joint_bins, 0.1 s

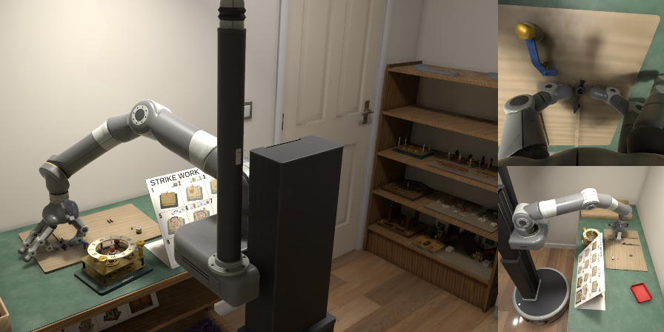R joints -6 71 30 62 -51 63 -68, 712 263 14, 0 3 -100, 3 100 3, 28, tips 0 -27 158, 30 125 157, 0 25 160, -30 125 157. Torso joints 850. Base. Camera -746 699 842, 71 -61 -35, -65 -76 3

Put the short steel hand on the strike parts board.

128 128 128 128 128 128 128 33 128 128 128 128 128 128 128 128 128 128 128 128 128 128 128 128
